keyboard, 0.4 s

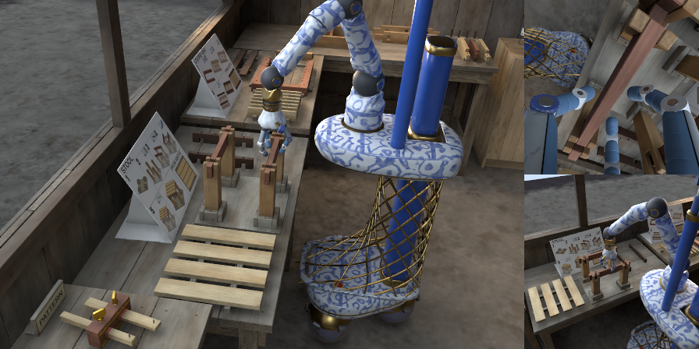R 55 844 1532, 3 100 -1, -98 4 19, 49, tips 0 -33 147, 27 16 146, -29 17 146. Base. Camera 1816, 1 53 85, 100 -3 0

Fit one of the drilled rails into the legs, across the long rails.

> a6 r56 w32 q8 z8 thumb 0 -2 0 index 2 1 0 middle -1 1 0
